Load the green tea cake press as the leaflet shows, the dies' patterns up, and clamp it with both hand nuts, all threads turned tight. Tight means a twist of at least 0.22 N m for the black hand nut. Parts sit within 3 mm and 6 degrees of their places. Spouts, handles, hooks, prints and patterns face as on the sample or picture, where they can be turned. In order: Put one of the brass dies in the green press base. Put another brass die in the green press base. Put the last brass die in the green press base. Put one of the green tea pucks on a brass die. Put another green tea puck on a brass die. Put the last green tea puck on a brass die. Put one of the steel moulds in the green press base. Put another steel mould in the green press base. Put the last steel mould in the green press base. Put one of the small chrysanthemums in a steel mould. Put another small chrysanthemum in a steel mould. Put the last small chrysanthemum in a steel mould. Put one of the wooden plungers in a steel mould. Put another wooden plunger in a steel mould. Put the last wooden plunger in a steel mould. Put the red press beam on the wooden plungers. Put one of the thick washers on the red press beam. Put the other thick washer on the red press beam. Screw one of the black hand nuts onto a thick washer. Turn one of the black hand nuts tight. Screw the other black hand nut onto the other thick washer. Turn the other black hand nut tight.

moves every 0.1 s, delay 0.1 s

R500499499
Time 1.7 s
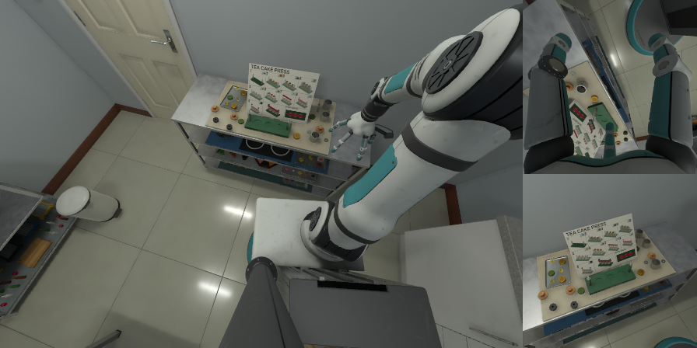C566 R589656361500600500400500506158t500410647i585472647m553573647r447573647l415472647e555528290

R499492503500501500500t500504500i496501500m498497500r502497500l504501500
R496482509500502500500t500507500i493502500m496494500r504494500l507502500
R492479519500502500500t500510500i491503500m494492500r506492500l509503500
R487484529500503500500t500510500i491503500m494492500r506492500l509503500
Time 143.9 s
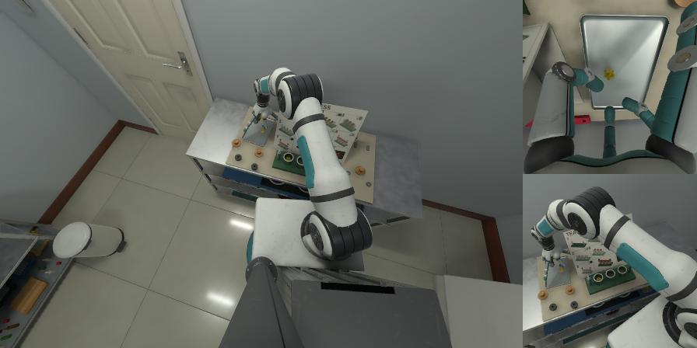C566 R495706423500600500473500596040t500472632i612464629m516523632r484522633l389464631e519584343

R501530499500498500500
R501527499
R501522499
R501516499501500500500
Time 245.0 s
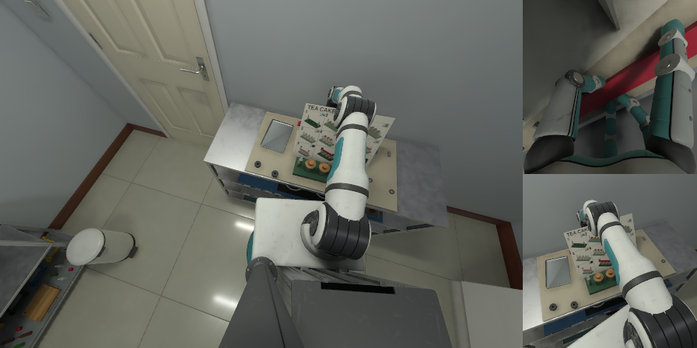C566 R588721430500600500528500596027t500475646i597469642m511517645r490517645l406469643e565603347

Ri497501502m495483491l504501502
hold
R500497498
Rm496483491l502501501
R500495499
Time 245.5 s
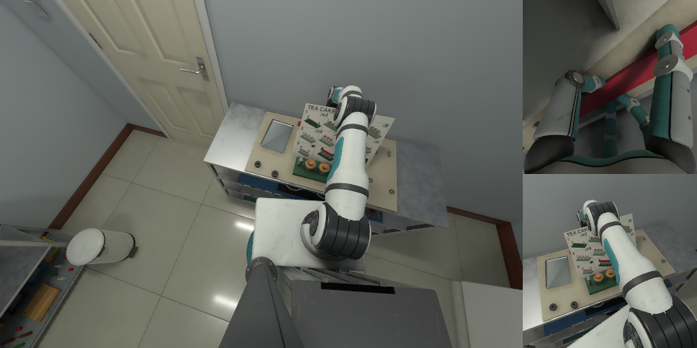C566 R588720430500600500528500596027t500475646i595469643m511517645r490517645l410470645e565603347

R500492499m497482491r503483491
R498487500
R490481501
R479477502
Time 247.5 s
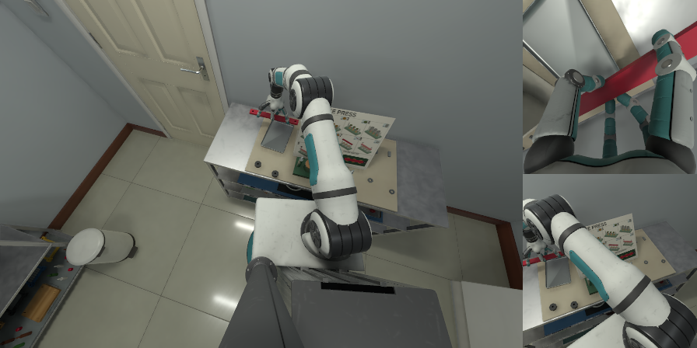C566 R508696431501600500528500596027t500474646i589471645m511516645r489516645l411471645e525579343

R484474458
R493477454
R504481452t500522488m501483493r499483493
R513485451
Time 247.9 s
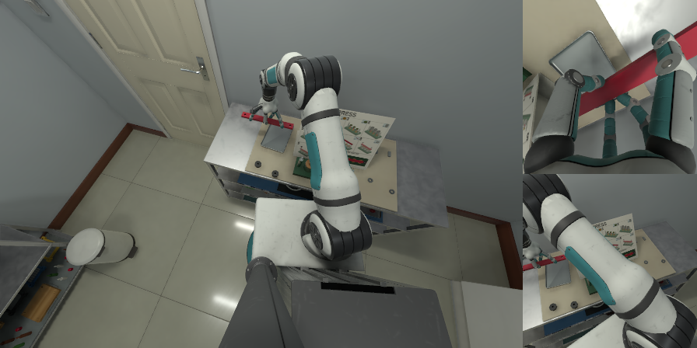C566 R502687416500600501528499596027t500474646i589471645m511516645r489516645l411471645e523564335

R522489453
R529493456
R534495460
R538496463
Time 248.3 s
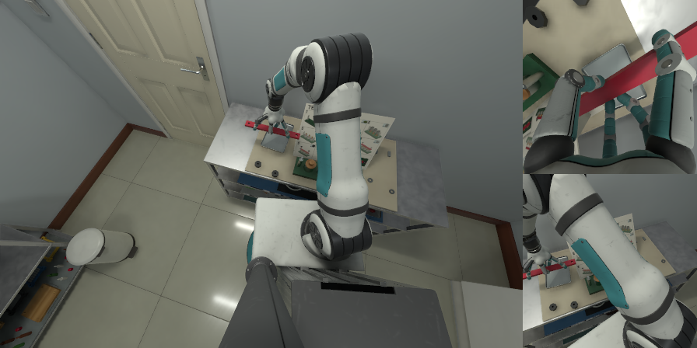C566 R510683396500600501527499596027t500474646i589471645m512516645r489516646l411471645e528549324

R540496465m502482493r498483493
R542496467
R544497470500501500500
R545498472
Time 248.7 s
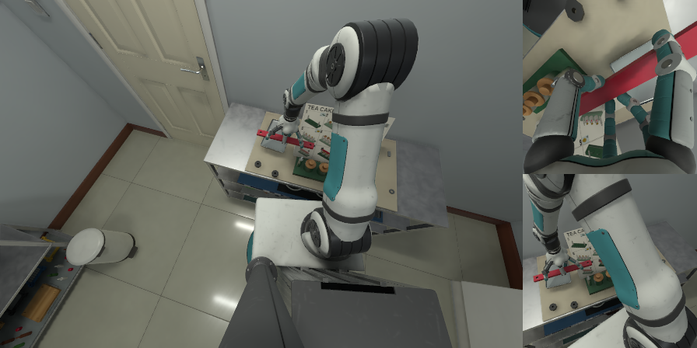C566 R527682381500600500527500596027t500474646i589471645m512516646r489516646l411471645e535541316

R546498473
R546498473
R546498473
R546498474m503482492r497483493
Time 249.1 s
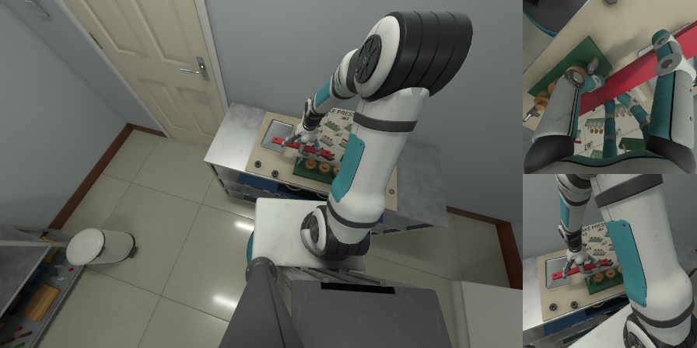C566 R546682370499600501528499596027t500474646i589471645m512516646r489516646l411471645e544536310

R546498474
R545498474
R541497477
R534497481
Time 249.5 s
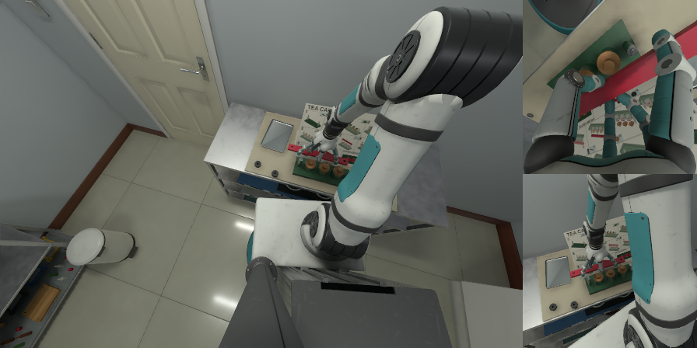C566 R565681359499600501528500596027t500474646i589471645m512516646r489516646l411471645e552534304

R525498486
R517497491
R509497495m504483493r496483493
hold
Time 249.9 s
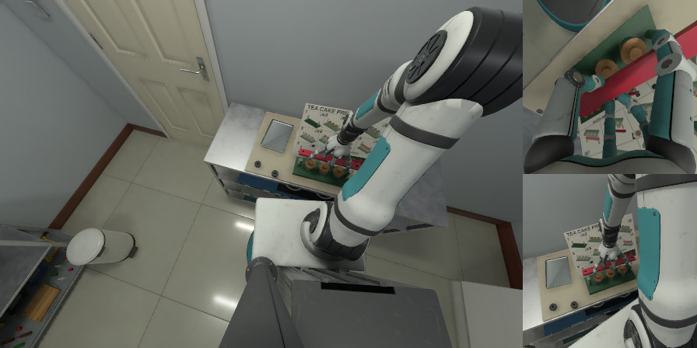C566 R577681353500600501528500596027t500474646i589471645m512516646r489516646l411471645e557533301

hold
hold
hold
R500509500
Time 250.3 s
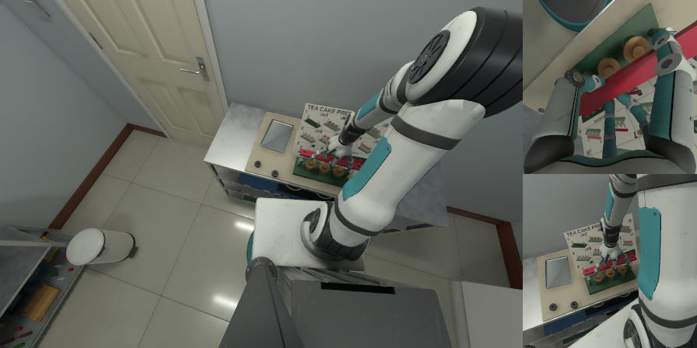C566 R577681353500600500528500596027t500474646i589471645m512516646r488516646l411471645e557533301

R499519501
R499520500
R500515500
R500507499
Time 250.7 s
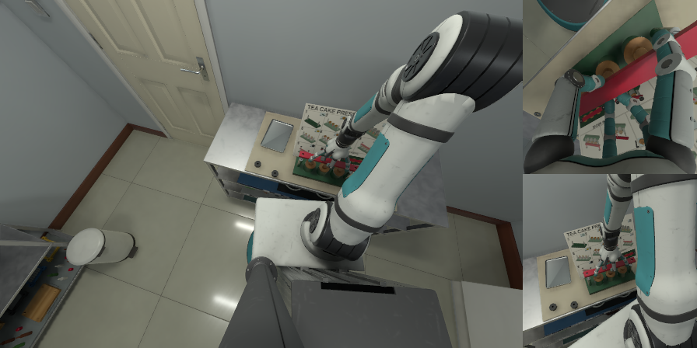C566 R577687353500600500528500596027t500474646i589471645m512516646r488516646l411471645e559536306

R500501498
hold
hold
hold
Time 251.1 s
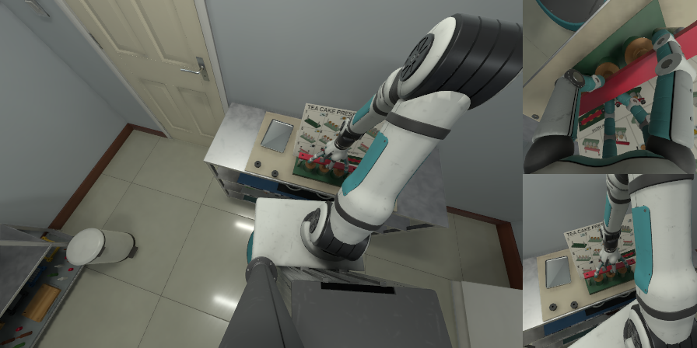C566 R577690353500600500528500596027t500474646i589471645m512516646r488516646l411471645e560537308

R500500499t501523488r495483493
R500503499
R501504499
R501503499
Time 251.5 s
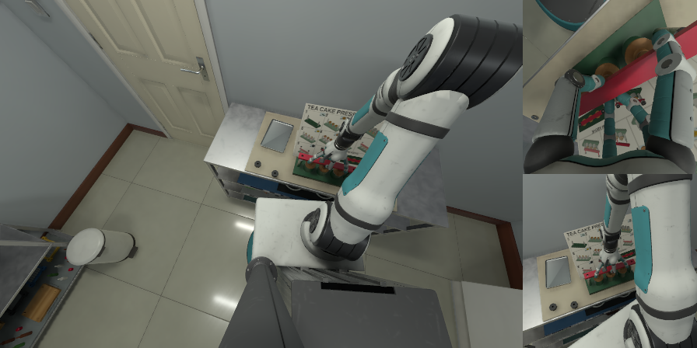C566 R577691353500600500528500596028t500473647i589471645m512515646r488515645l411471645e560538309

R500503499
R500504499
R500504499
R500503499
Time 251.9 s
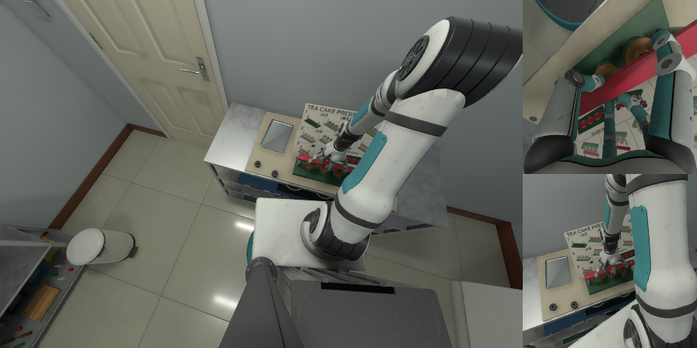C566 R577693353500600500528500596028t500473647i589471645m512515646r488515645l411471645e561539311

R500503499
R500503498
R500504498
R500504498
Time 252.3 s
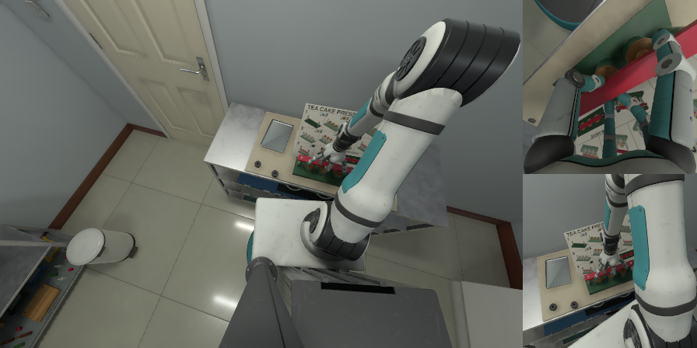C566 R577695353500600501528499596028t500474647i589471645m512515646r488515645l411471645e561540312

R500504499
R500503499
hold
hold
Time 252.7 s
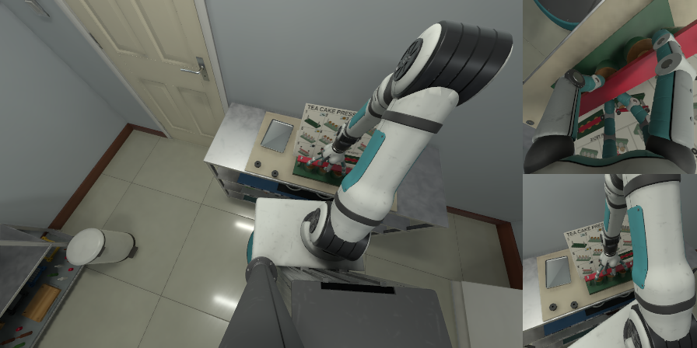C566 R577697353500600500528500596028t500474647i589471645m512515646r488515645l411471645e562541313

R500500498500499500500t501518491m499490496r499489496
Rt500506498m501496499r499496499
Rt500499500m501500500r499500500
R500500499r499500500
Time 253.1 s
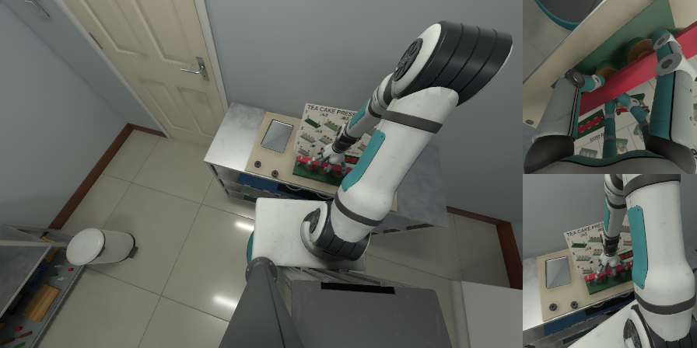C566 R577697353500600500527500596029t500473647i589471645m511517646r488517646l411470645e562541314

Rt500499500m502500500
Rt500499500r499500500
Rt500497499m503501499r497501499
Rt500494500i508497496m506506500r494506500l495499497
Rt500496500i513495493m507508500r493508500l488497494
Rt500499500i513495492m505507501l485496491
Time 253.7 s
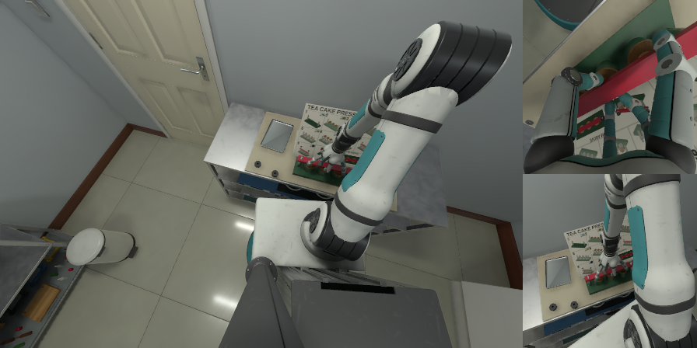C566 R577697353500600500528500596037t500469646i591471644m514519646r486519645l410470645e562542314

Rt500502500i513496491m502503501r498503501l487496491
R501498499i511496491r500501501l490497492
R501490499500501500500i509497493m499500500l490497492
R500482499
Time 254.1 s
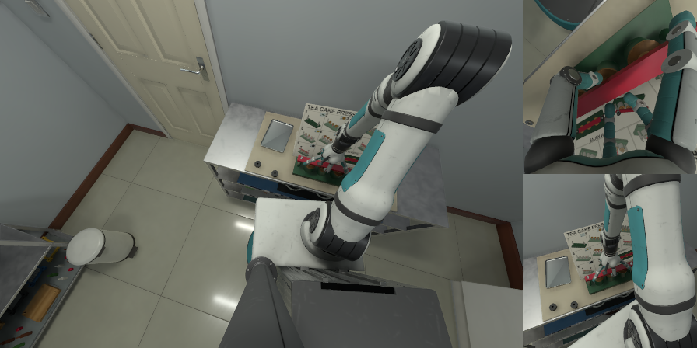C566 R577697353500600500528500596047t500469647i609465633m519525647r481525647l393466634e561541312

R500478499i503499498l496498496
R500479499
R500483499
R500487499i501500499
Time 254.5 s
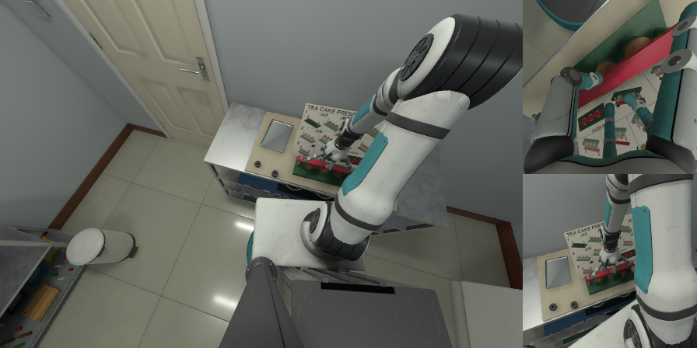C566 R577689353500600500528500596047t500469647i612463630m518525647r481525647l388464630e560537307

R500493499
hold
Ri502499498
hold
hold
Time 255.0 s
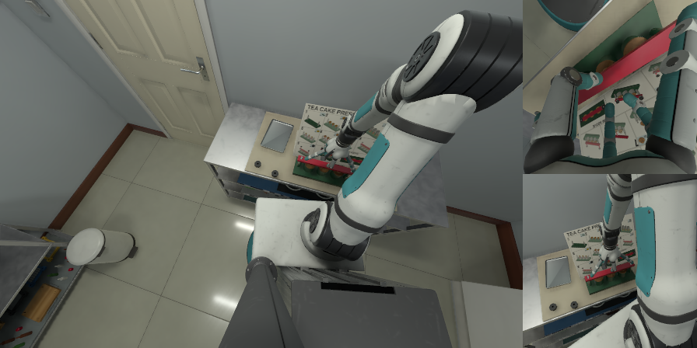C566 R577686353500600500528500596047t500469647i612463630m518525647r481525647l388463629e558535305

Ri501500499
hold
hold
R501500499i502500498
Ri502499498
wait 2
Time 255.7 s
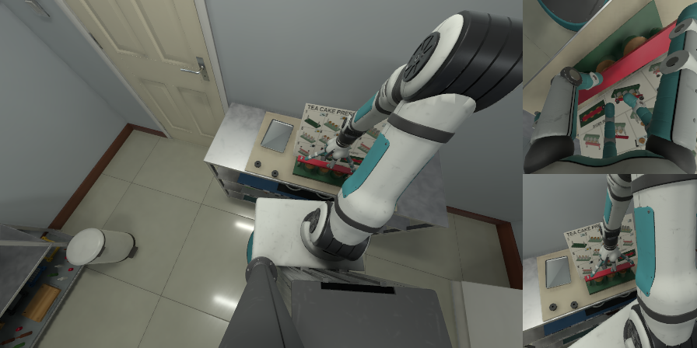C566 R577686353500600500528500596047t500469647i611464631m518525647r481525647l388463629e559535305

Rt500497501m502502501r499502501
Rt500483504m510513504r490513504
Rt500465505m522530505r479530505
Rt500453501m529540501r473538501
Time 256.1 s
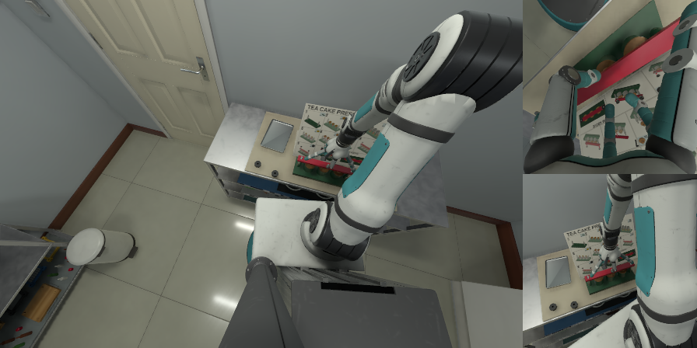C566 R577686353500600500528500596064t500459650i613463629m523532649r477532650l388463629e559535305

Rt500459496m524534496r474535495
Rt500475495m516522494r484522494
Rt500487496m507510496
hold
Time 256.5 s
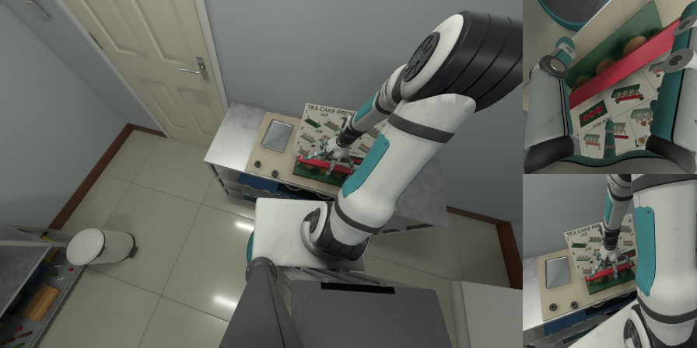C566 R577686353500600500528500596158t500411647i613463629m552571647r448571647l388463629e559535305

hold
Rt500501500
R504493498t500510500m498498500r502497500
R509482496t500513500m496495500r504494500
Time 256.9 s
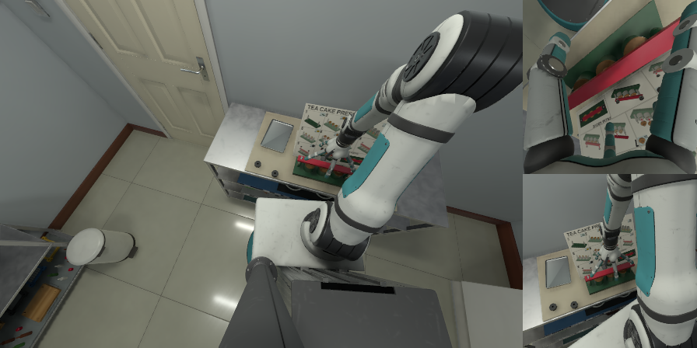C566 R578685353500600500528500596158t500412647i613463629m552572647r448572647l388463629e559535304

R518477493t500512500m495492500r506492500
R526480491t500508500m494491500r506492500
R532486490t500506500m494491500r506492500
R535492489t500505500m494492500r506491500
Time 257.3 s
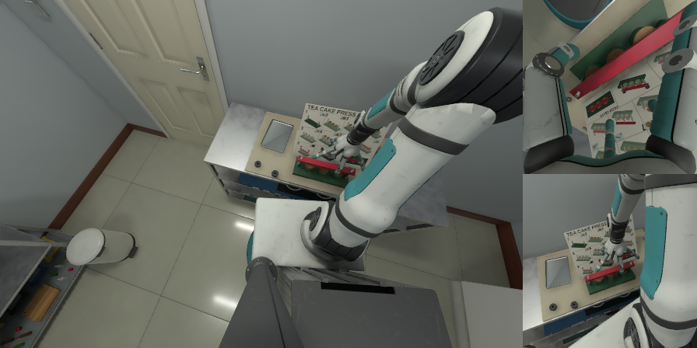C566 R588677350500600500528500596135t500426647i613463629m545562647r455561647l388463629e560532297

R536497488t500504500m494492500r507491500
R536501488t500505500m494492500r507491500
R535505488t500506500m494492500r507491500
R534507488t500507500m494491500r507491500
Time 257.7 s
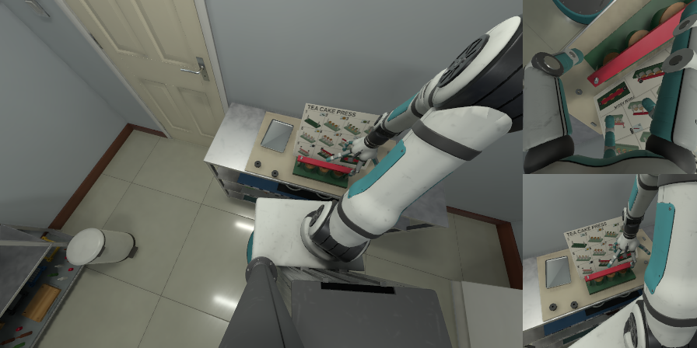C566 R603677345499600500528500596114t500432647i613463629m538552647r463551647l388463629e567533296

R534508489t500508500m494491500r507491500
R533509488t500508500m493491500r507490500
R533511488t500508500m493491500r507490500
R533511488t500508500m493491499r507490496
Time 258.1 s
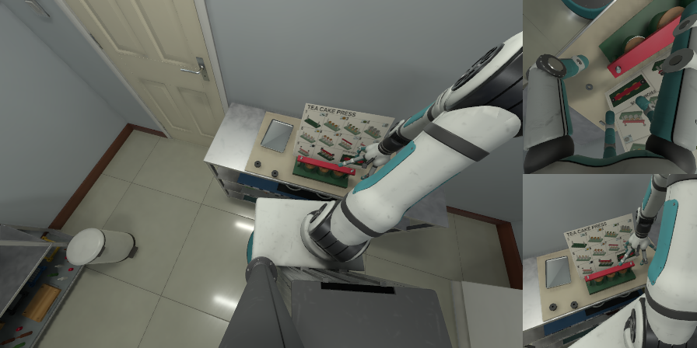C566 R617681341499600500528500596090t500441647i613463629m530542647r472540647l388463629e576537297

R533512488t500508500m493490495r507490492
R533512489t500509500m493490491r507491489
R532513489t500510499m493491488r506491489
R532513489t500511495m494492490r506492493
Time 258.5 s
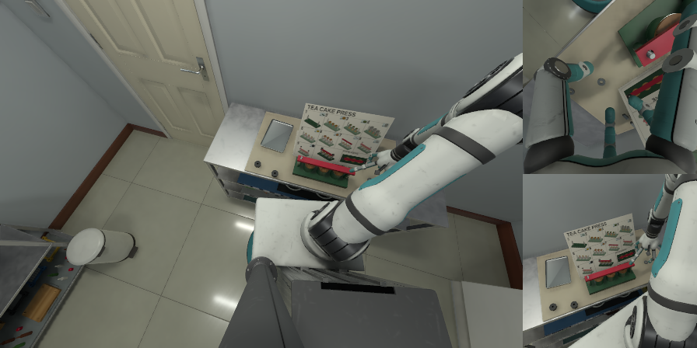C566 R630686337499600500528500596065t500451647i613463629m522530641r480529638l388463629e583541298

R532513489t500512491m495493494r502497497
R531514489t500511489m498497498r502497499
R531515489t500510490m498497499
R531515489t500508495m499499499r500499499
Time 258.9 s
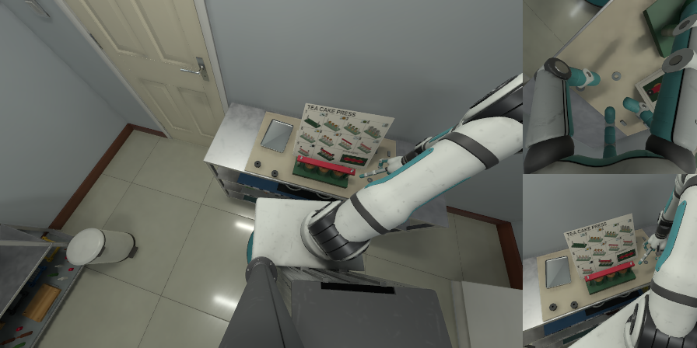C566 R646694332499600500528500596044t500467635i613463629m517523633r484523633l388463629e595550298

R531515490t500502502i499501501m497496498r502496498l501501502
R530516490t500495503i500501500m499499500r500499500l499500500
R529518490t500499498
R528520490t500503497i502499498
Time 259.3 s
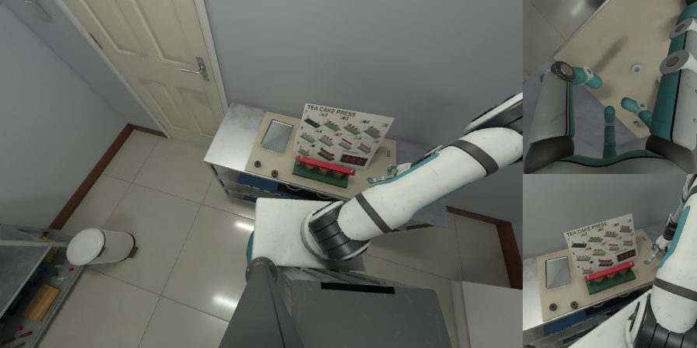C566 R657700328499600500528500596041t500467636i611464631m515521632r484521632l387463629e602556297

R526522491t500505497
R522524492
R516523494t500502499
R509519496
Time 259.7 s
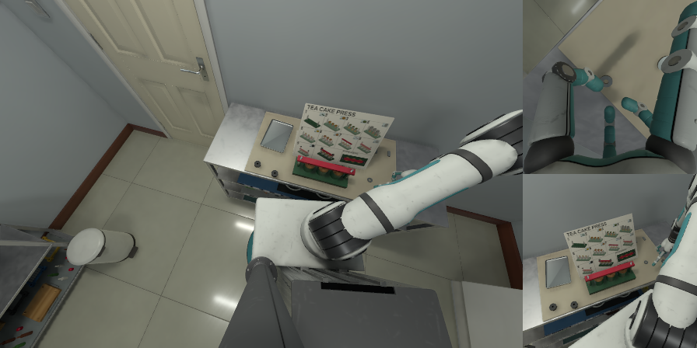C566 R669712325499600500528500596038t500472633i612463630m515522632r484521632l388464630e611570297

R503512498t500501500
R500506499
hold
hold
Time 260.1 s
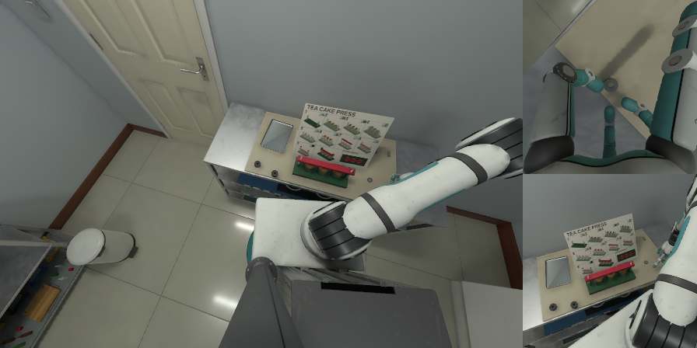C566 R670716324500600500528500596038t500473632i613463629m515522632r484521632l388464630e613573297

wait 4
R498498500
hold
hold
hold
R499511501
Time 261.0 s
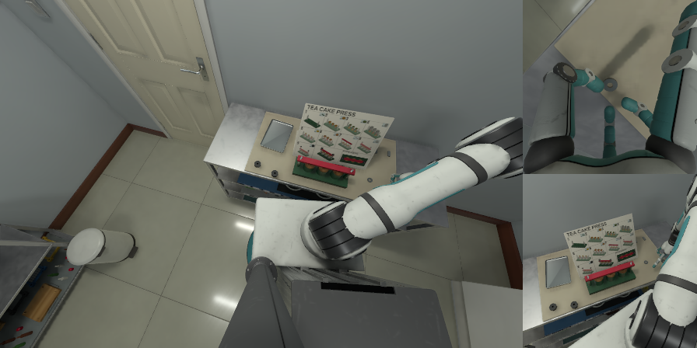C566 R670715325500600500528500596038t500473632i613463629m515522632r484521632l388464630e613572297

R499521502
R499521501
R499513499t500502500m499499500r501499500
R499507499t500505500m497496500r503496500
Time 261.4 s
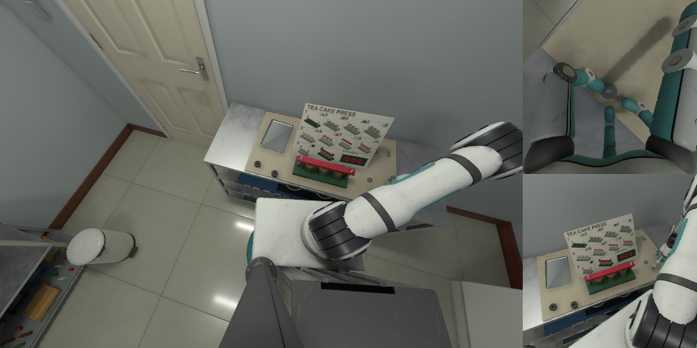C566 R670722325500600500528500596038t500473632i613463629m515522632r484521632l388464630e615578298

hold
R499500499500499500500t500504500m497496500r503496500
Rt500504500m497496500r503496500
Rt500504500m497496500r503496500
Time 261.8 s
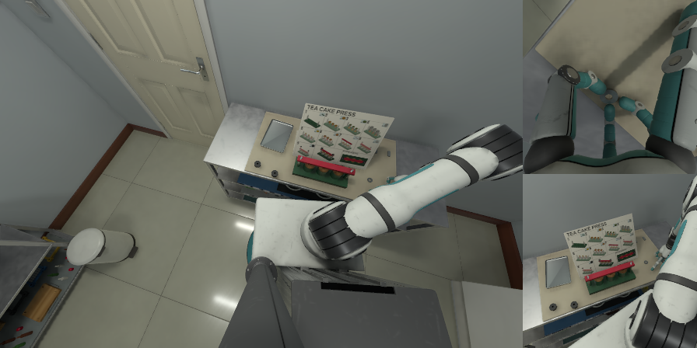C566 R670724325500600500528500596028t500478632i613463629m513518633r487518633l388464630e616579299

Rt500504500m497496500r503496500
Rt500499500m497496500r501500500
Rt500501499m499499499r501499499
Rt500503497i498501502m499498497r502498497l502501501
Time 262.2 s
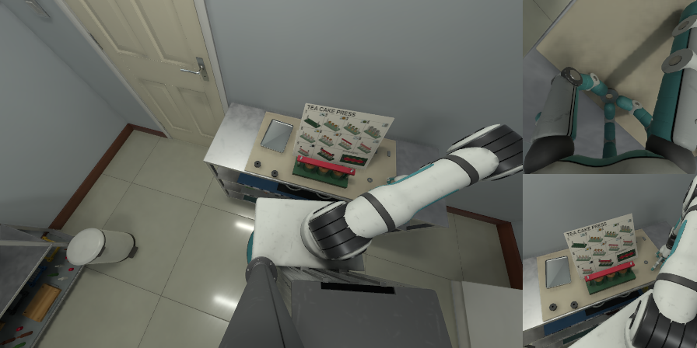C566 R670724325500600500527500596022t500480633i613463629m510514633r489515633l388464630e616579299

Rt500503498i495502504m500499498r502498498l504501504
Ri495502505l504501504
R499499500i496501503r501498499l503501502
Ri499500501m499499499
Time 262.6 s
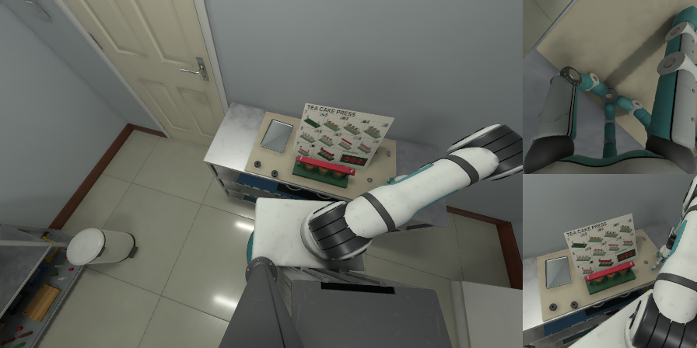C566 R670724325500600500527500596021t500481632i607465634m511514632r489515632l392465634e616579299

hold
Ri497501502r500498499l498500499
Ri498501502
Rl497499498
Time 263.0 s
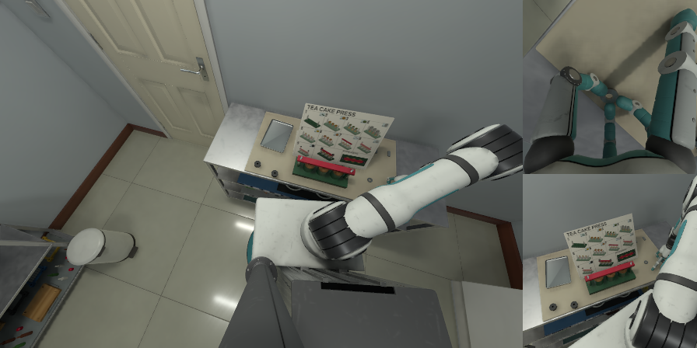C566 R670724325499600500527500596021t500481632i606465635m511514632r489515632l397467638e616579299

R499497499i497501503
R499495499i498501501
R500493499
R499491499
